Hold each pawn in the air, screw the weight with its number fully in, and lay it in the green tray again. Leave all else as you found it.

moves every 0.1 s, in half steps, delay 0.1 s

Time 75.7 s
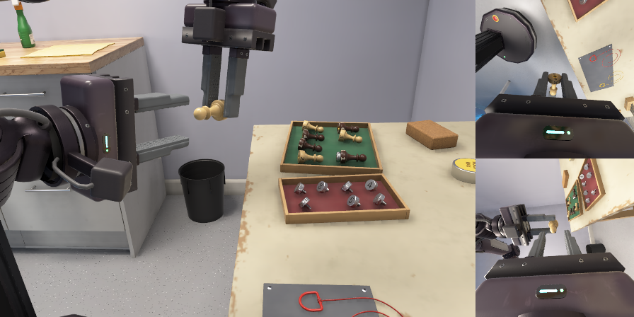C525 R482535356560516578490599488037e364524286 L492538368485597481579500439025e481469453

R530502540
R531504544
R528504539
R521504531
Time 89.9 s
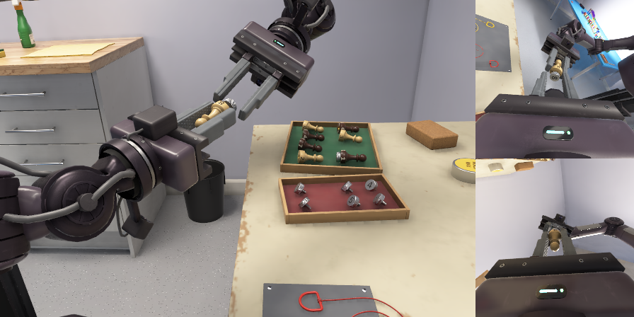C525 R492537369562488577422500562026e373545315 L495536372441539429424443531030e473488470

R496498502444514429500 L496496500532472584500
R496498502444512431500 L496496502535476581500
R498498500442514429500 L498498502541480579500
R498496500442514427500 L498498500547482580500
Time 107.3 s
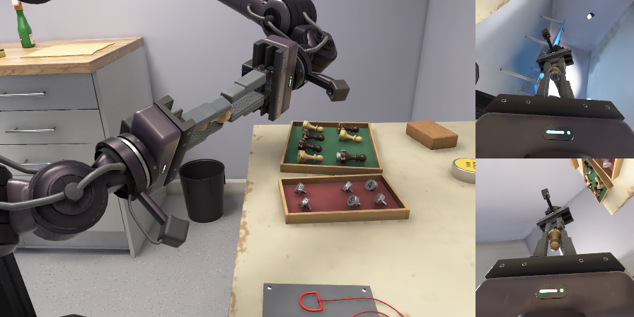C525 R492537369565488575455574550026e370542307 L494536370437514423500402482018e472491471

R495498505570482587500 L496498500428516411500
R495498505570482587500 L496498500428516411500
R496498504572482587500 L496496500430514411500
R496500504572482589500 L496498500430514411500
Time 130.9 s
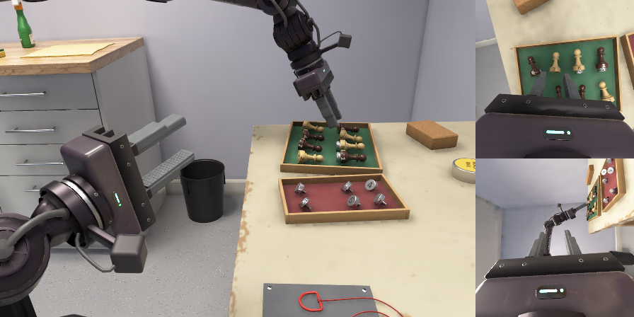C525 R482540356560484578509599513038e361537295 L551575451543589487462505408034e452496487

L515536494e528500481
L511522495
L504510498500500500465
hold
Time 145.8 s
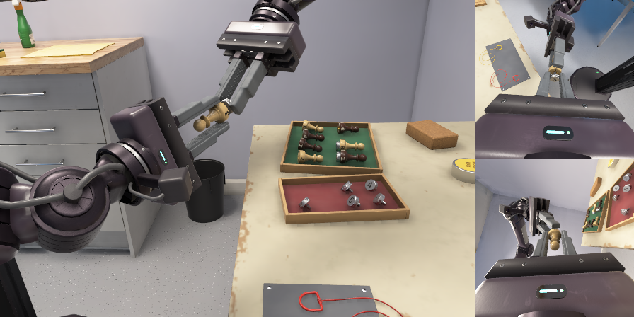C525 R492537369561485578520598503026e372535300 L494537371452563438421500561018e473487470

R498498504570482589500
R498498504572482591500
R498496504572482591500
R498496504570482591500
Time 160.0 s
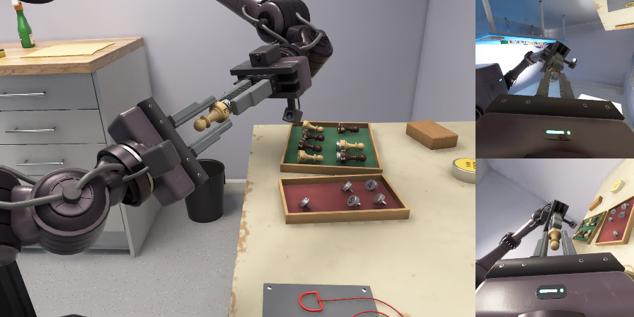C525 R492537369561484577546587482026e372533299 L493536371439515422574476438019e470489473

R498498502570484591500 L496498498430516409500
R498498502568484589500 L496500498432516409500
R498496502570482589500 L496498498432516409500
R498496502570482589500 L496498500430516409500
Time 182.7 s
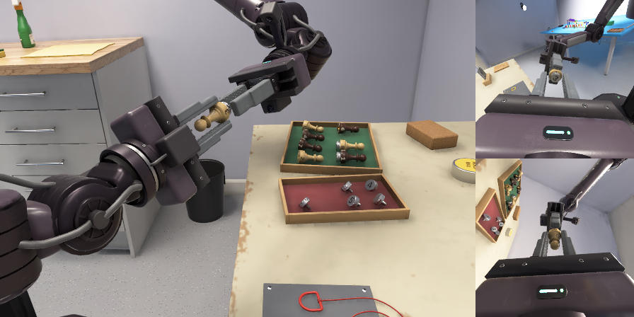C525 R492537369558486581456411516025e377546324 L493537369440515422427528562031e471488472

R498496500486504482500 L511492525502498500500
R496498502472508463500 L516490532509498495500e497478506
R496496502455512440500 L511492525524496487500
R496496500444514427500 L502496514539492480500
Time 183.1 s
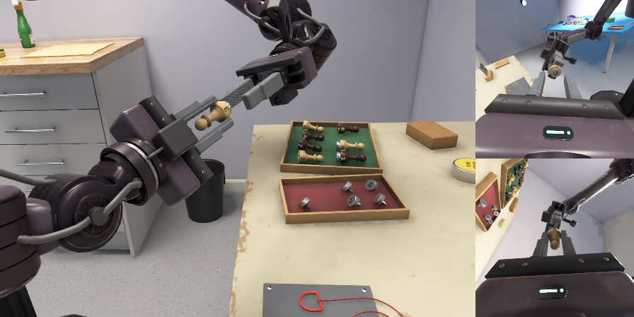C525 R492537369558486580440426531025e377546322 L497536374441521422427527562038e470485473

R494496497441516423500 L497498508549490478500
R494498499439516420500 L495498505553490474500
R496498500439516420500 L496500504555490474500
R496498500439516420500 L498500504555490474500
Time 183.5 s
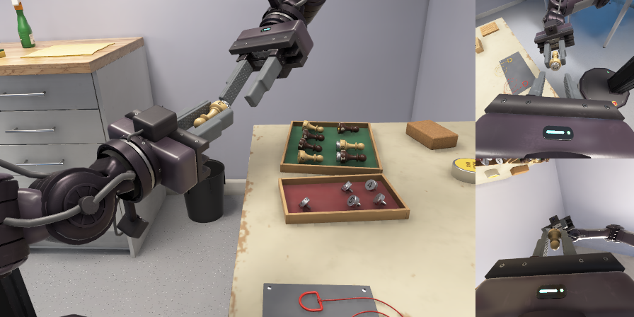C525 R492536369560488579420493559025e374545316 L497536376454558433426516565038e468468472

R498500500439516420500 L498500504554490472500
R498498502437516420500 L498500502554490472500
R496498502439516420500 L496500500551490476500
R496496500439516420500 L489500491543492481500
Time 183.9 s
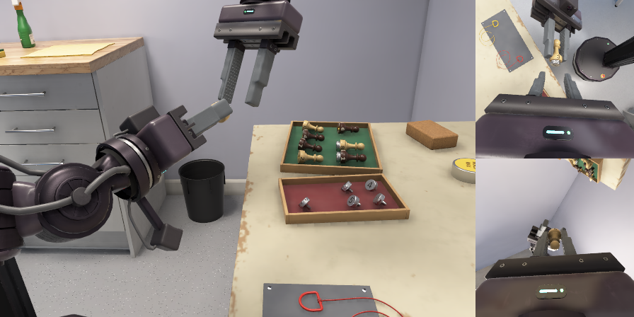C525 R492537369562488578445565553025e372543309 L497537376473588461423504563038e466449462

R496500500439516422500 L477504475526496487500
R496498502448514431500 L472506466511498493500
R498498502461510451500 L473504471
R498498502475506471500 L480502482500500500462
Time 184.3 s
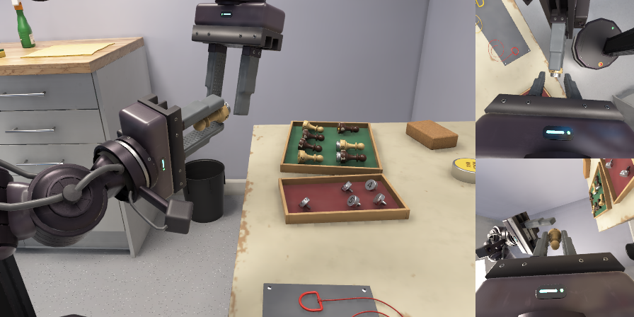C525 R491537369563486576496598521025e370540304 L493538370481595476421500561038e466440449

R496498502489502487500 L491498491
hold
L496498500
hold
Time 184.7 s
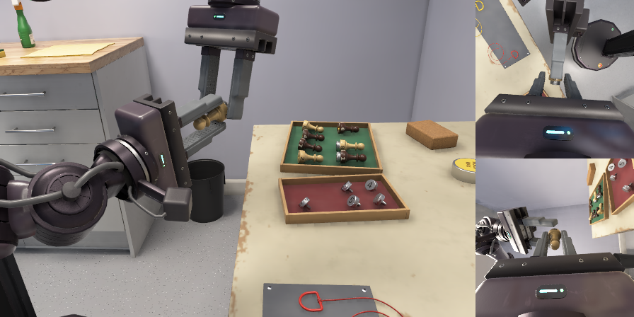C525 R491537369563486576505599514025e370538302 L492538368481595476421500561037e467440447

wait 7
R496498502
hold
hold
R496498502500500500512
hold
hold
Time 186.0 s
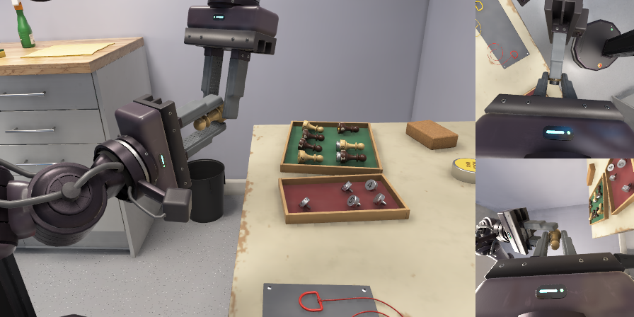C525 R491537369563486576505599514025e370539302 L491538368481595476421500561025e467440447

hold
hold
hold
R486500486 L503496508
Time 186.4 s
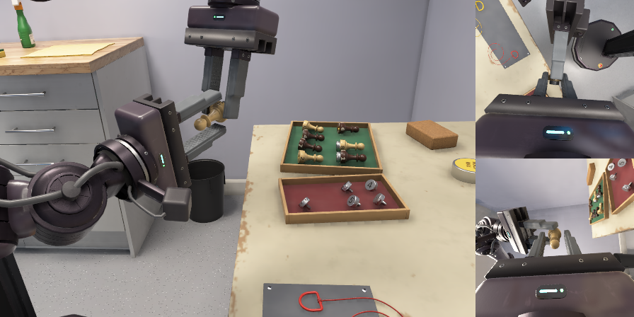C525 R491537369563486576505599514037e370539302 L491538368481595476421500561025e467440447

R466506460500500498500 L517492526
R454512442498498496500 L524492537500498500500
R454514442497496492500 L522494533500496500500
R467510458497496492500 L524504537500486498500e501516524
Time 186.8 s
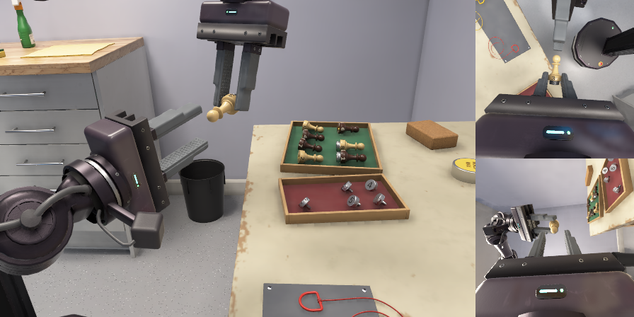C525 R484539360562486577507599513037e364539298 L496537374481595475420500560025e465440450

R484504480 L536520553498466498500e500532548
L550532568496450498500
L559538579495440495500
L561540584495434495500
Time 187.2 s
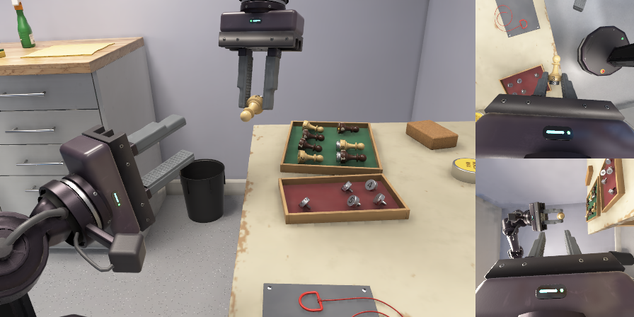C525 R482540356561485578509599512037e361538295 L506543386491595469406502535025e464446460

L559540583496434496500
L561540584496434496500
L563542584496434496500
L563542584496434496500
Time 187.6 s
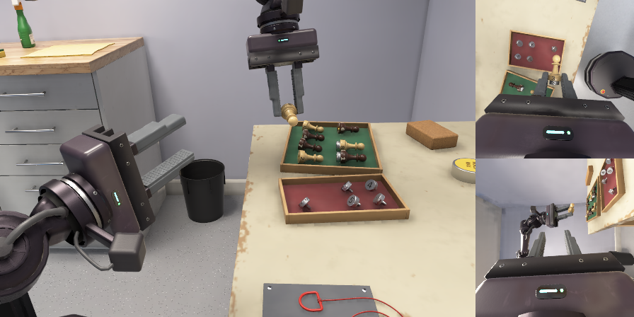C525 R482540356561485578509599512037e361538295 L520552405510593466401505485025e459454473

L564542586495434495500
L562540586495434495500
L563540584495434495500
L563540584496434496500
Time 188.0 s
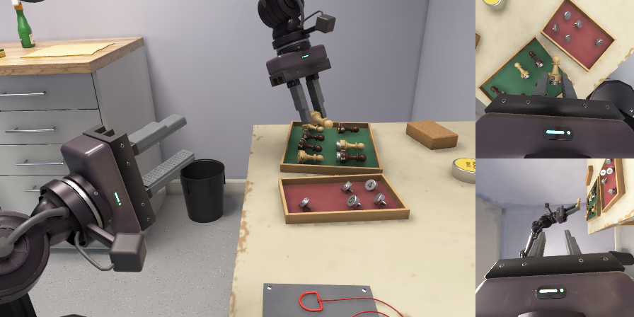C525 R482540356561485578509599512037e361538295 L534562424528592472421505438025e458458477

L563540584496436496500
L561540582496436496500
L557538577495438495500
L547538564496450496500
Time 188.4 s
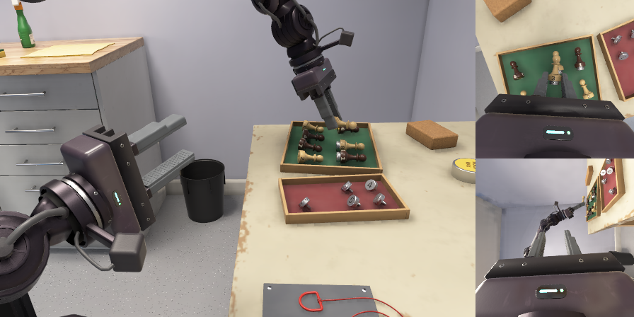C525 R482540356561485578509599512037e361538295 L549572442541590486460504408025e461466477

L526542537498470498500
L508538515500486500500
L502528504
L498518500500500498510
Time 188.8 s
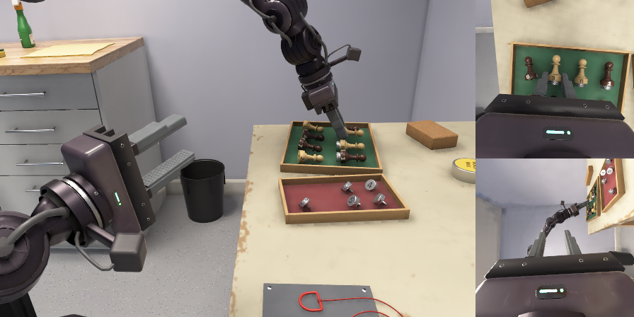C525 R482540356561485578509599512037e361538295 L554581449544590494480503402025e465474476

hold
hold
hold
hold
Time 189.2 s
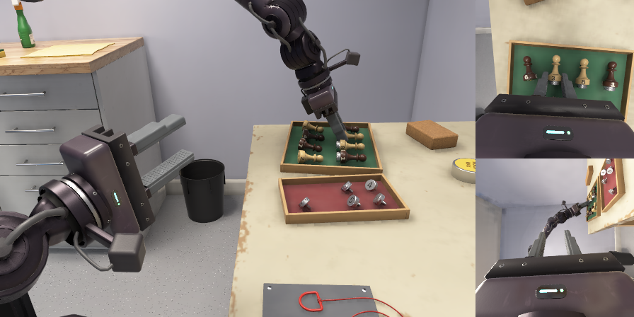C525 R482540356561485578509599512037e361538295 L554582449545589494480503402026e466475476

hold
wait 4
L498496500
hold
hold
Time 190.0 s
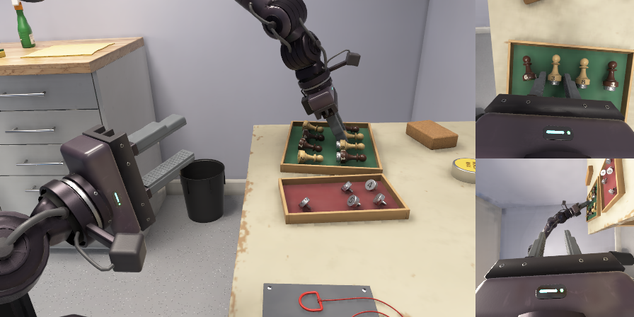C525 R482540356561485578509599512037e361538295 L554583449544589494480503402035e466476476

L486476500
L477454505500498500500
L479452526500486500500
L485464543498472500500
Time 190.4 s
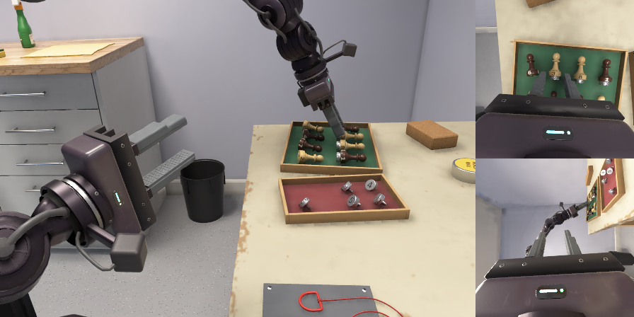C525 R482540356561485578509599512037e361538295 L552577450545589495482503402035e464471477

L494476550496466500500
L500486550496466500500
L500492532498478500500
hold
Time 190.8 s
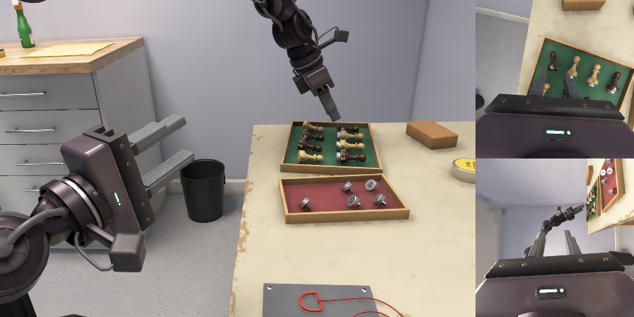C525 R482540356561485578509599512037e361538295 L551573461545589503506501400035e461466478

hold
hold
hold
hold
L506516501502500498500
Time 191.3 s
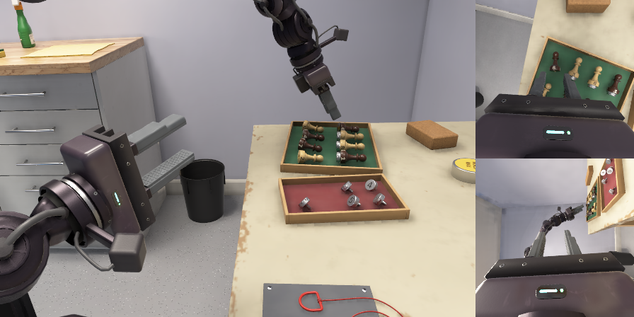C525 R482540356561485578509599512037e361538295 L551572461545589504507501400035e461466478

L514534502
L518540500
L518536502
L510524501
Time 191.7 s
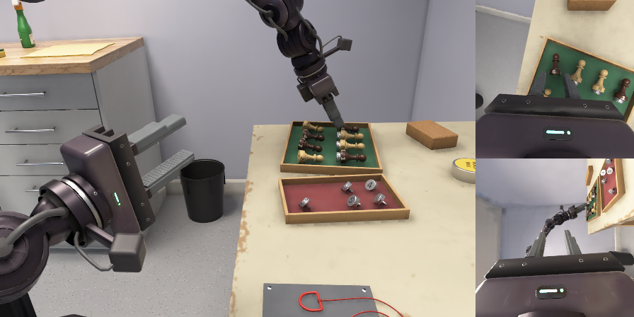C525 R482540356561485578509599512037e361538295 L554579461545589505507502400035e464472477

L504510500500502500464
hold
hold
hold
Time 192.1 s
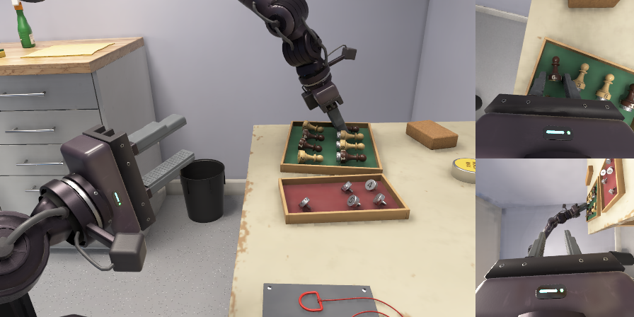C525 R482540356561485578509599512037e361538295 L556582462545589504506502400035e466475476

hold
hold
hold
hold
L496474500
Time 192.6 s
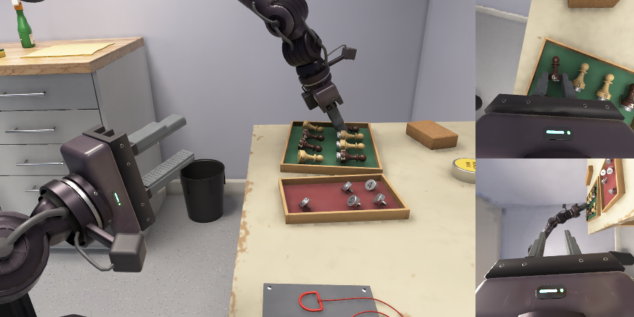C525 R482540356561485578509599512037e361538295 L556582462545589504506502400025e466475476

L493448495500504500500
L479442473500520500500
L460450447500536500500
L446458425500550500500
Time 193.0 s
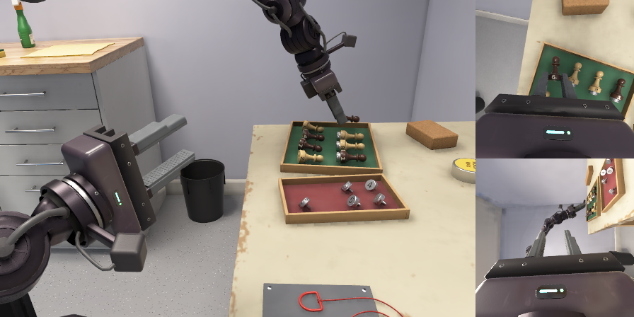C525 R482540356561485578509599512037e361538295 L554574459545589501499502400025e463469477

L438462414500562500500
L434464410498566500500e473466503
L434464408498566502500e480474502
L434464408500566502500
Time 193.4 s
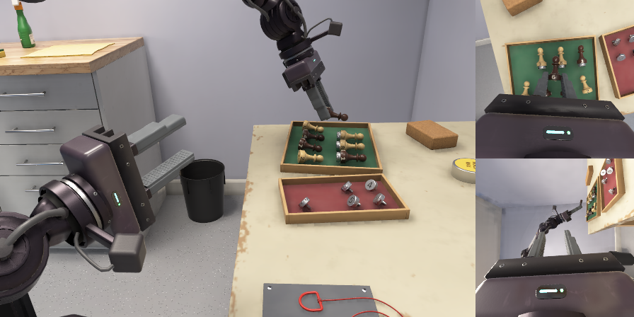C525 R482540356561485578509599512037e361538295 L542566441542589482457502410025e456458478

L434464408500564502500
L434466408498564502500
L434464408498566502500
L434464408500566500500
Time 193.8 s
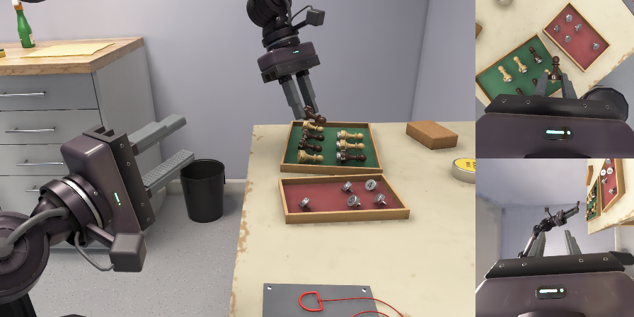C525 R482540356561485578509599512037e361538295 L528558421528589465419501441025e453453477

L434464410500566500500
L434464408500564502500
L434462408500564502500
L434464408498564502500
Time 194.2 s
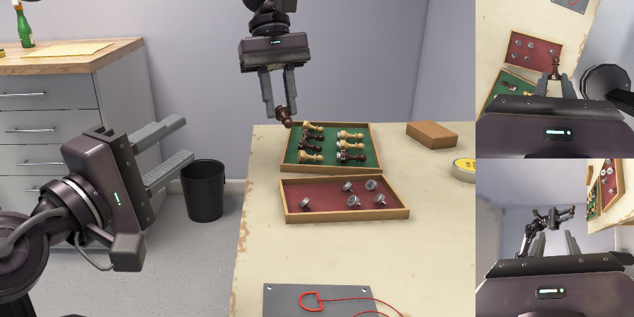C525 R482540356561485578509599512037e361538295 L514551400507589456401501487025e455450473

L434464410498564502500
L434464410500564502500
L438464412500562500500
L448470427498550500500
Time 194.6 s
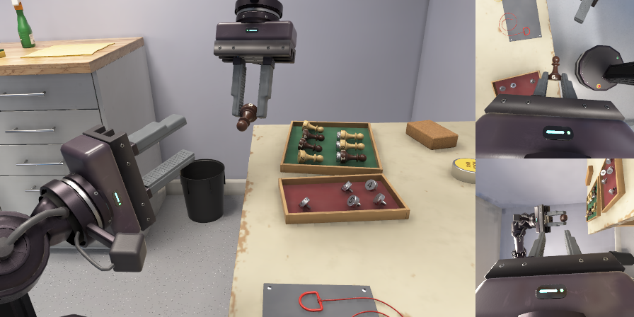C525 R482540356561485578509599512037e361538295 L500543380484589458407500536025e463448464

L462478449498536500500
L479486475498518500500
L493494493498506500500
hold
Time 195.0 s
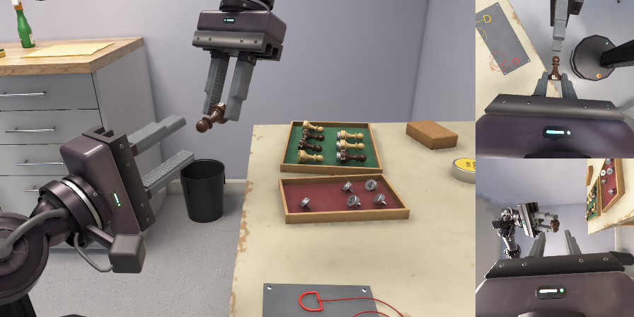C525 R482540356561485578509599512037e361538295 L491539368473589464421500561025e467444453

L498498502
hold
hold
R496498498
